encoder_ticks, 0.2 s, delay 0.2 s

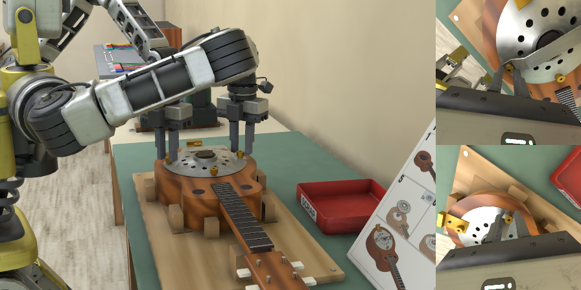R joints 115 27 -114 89 -67 79 27, 478 -116 98, 0 0 -100, 47 -88 0, 26. L joints 142 -10 -122 102 -34 53 -76, 306 -76 98, 0 0 -100, 47 -88 0, 22. Torso joints 348. Base. Camera -145 -1092 485, 47 82 -31, 87 -50 0
3357,2352,753,3062,1284,2951,2357,26,3663,1938,657,3214,1662,2652,1183,22,348,0,0,2048

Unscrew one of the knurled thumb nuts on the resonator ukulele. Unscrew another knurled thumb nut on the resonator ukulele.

3401,2340,690,3064,1329,2914,2826,32,3577,1994,729,3221,1528,2721,787,32,347,0,0,2048
